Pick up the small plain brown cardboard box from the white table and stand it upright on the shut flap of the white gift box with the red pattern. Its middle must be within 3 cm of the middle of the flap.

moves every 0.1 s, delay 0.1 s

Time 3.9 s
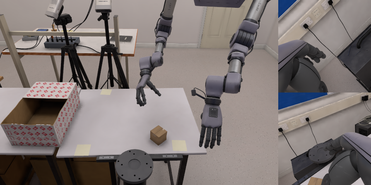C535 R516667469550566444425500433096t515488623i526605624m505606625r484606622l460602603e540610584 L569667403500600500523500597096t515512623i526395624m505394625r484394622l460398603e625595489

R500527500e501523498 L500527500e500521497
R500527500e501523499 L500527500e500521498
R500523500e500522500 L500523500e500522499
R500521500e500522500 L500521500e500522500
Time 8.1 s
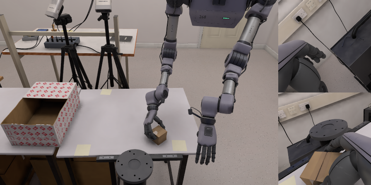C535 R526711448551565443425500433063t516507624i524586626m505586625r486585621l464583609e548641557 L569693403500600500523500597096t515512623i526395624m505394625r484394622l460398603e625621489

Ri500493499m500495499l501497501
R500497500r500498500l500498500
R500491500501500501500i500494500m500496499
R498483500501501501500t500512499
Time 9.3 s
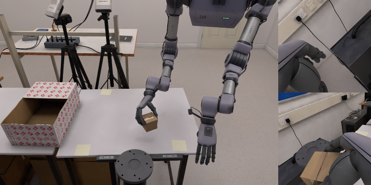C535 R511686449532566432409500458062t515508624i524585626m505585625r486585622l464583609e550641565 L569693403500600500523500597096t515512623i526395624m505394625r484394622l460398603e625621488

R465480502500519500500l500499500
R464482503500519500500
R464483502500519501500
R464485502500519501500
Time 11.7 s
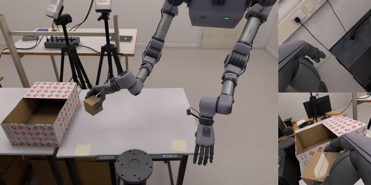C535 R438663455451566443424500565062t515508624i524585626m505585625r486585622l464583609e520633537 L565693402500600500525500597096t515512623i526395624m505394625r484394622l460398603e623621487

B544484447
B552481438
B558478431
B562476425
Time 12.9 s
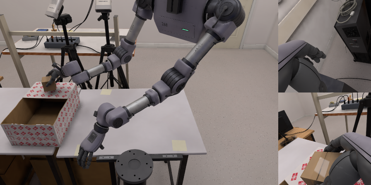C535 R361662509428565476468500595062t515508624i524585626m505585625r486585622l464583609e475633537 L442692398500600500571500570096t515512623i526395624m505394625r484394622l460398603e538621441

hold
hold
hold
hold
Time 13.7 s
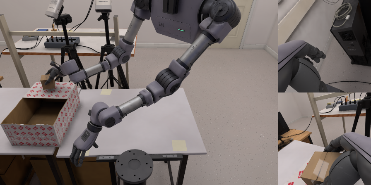C535 R359663513428565478471500596062t515508624i524585626m505585625r486585622l464583609e472633538 L438693400500600500573500568096t515512623i526395624m505394625r484394622l460398603e531621440

hold
R500501500
R500503500
R500505500
R501505499
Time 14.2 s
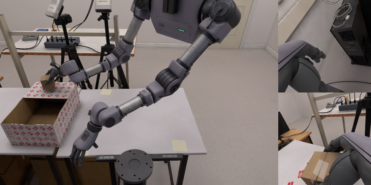C535 R359664513428565478471500596062t515508625i524585626m505585625r486585622l464583609e472633538 L437693400500600500573500568096t515512623i526395624m505394625r484394622l460398603e531621440

R501505499
R501505500
R500506500
R500505500
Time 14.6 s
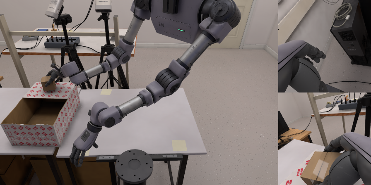C535 R359666513428565478471500596062t515508625i524585626m505585625r486585622l464583609e472633538 L437693400500600500573500568096t515512623i526395624m505394625r484394622l460398603e531621440

R500505499
R500504500
R500504500
R500504500
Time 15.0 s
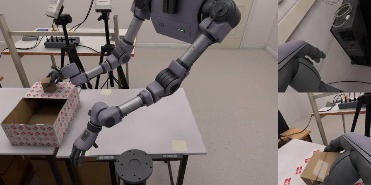C535 R359668513428565478471500596062t515508625i524585626m505585625r486585622l464583609e472633537 L437693400500600500573500568096t515512623i526395624m505394625r484394622l460398603e531621440

R500504500
R500504500
R500504500
R500504500
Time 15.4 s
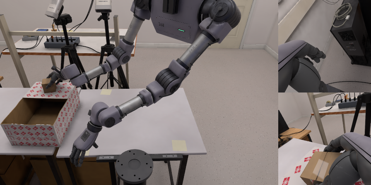C535 R359669513427565478471500596062t515508625i524585626m505585625r486585622l464583609e472633537 L437693400500600500573500568096t515512623i526395624m505394625r484394622l460398603e531621440

R500500500
hold
hold
R500500500
hold
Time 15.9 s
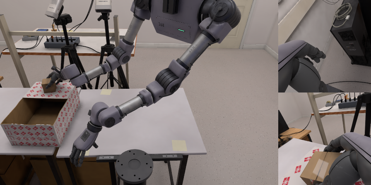C535 R359669512428565478471500596062t516508625i524585626m505585625r486585622l464583609e472633537 L437693400500600500573500568096t515512623i526395624m505394625r484394622l460398603e531621440

hold
R500501500t499508500i500497500m500498500
Rt500502500i500499500m500499500r500499500l500499500
Rt500499500i500501500m500501500r500501500l500501500
R501501500
Ri500501500m500501500r500502500
Rt500499500i500501500m500502500r500502500l500502500
Rt500497500i500504500m500504500r500504500l500501501
Rt500492500i501507500m500507500r499507500l498508498
R502496501t499490500i501510500m500510500r499510500l498510497
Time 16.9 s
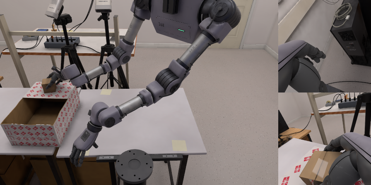C535 R359670512428565478471500596068t516505625i524588626m505588625r486588622l464586610e472633537 L437693400500600500573500568096t515512623i526395624m505394625r484394622l460398603e531621440

R506490502t499490500i501508500m500511500r499511500l498510496
R513480504t500491499i501510499m500511500r499509500l498509496
R520470506t500493499i501508499m500508500r499508500l498507496
R526460508l499505497
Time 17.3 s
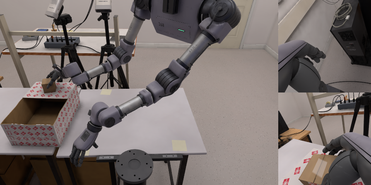C535 R362666513428565478471500596094t515492624i525601625m505602626r484601622l461597606e474634539 L437693400500600500573500568096t515512623i526395624m505394625r484394622l460398603e531621440

R528457509
R527459508r500501500
R523465507
R516475505
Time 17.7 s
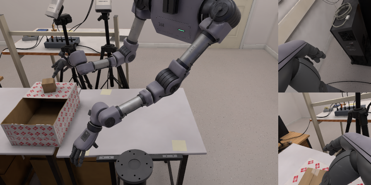C535 R373649517428565478471500596096t515488623i526605625m505606626r484606622l461599605e480636548 L437693400500600500573500568096t515512623i526395624m505394625r484394622l460398603e531621440

R510484503
R504492501
hold
R500500500
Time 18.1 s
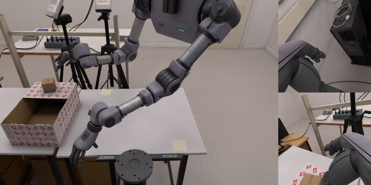C535 R378641518428566478471500596096t515488623i526605625m505606626r484606622l461599605e482636551 L437693400500600500573500568096t515512623i526395624m505394625r484394622l460398603e531621440

hold
hold
hold
hold
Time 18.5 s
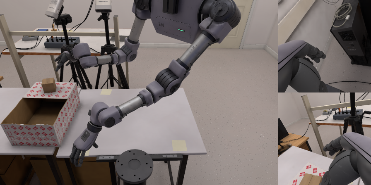C535 R378641518428565478471500596096t515488623i526605625m505606626r484606622l461599605e482636551 L437693400500600500573500568096t515512623i526395624m505394625r484394622l460398603e531621440

hold
hold
hold
hold
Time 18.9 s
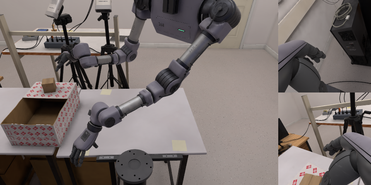C535 R378641518428565478471500596096t515488623i526605625m505606626r484606622l461599605e482636551 L437693400500600500573500568096t515512623i526395624m505394625r484394622l460398603e531621440

done
